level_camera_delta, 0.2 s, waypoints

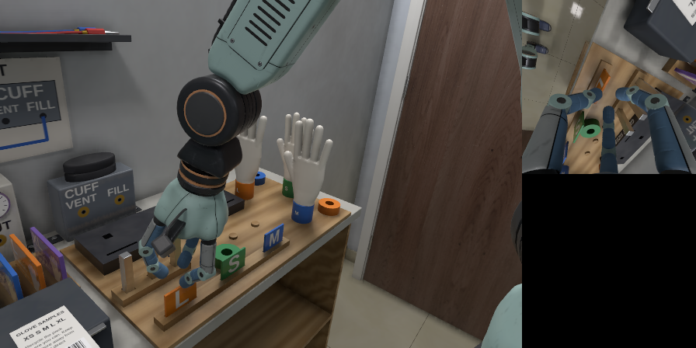R -96 337 413, -23 97 9, -72 -23 66, 24, tips 0 -20 147, 17 9 146, -17 9 146. Camera 424, 3 40 92, 100 -7 0

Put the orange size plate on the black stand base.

R500502499502499499501t500500500i500500500m500500500
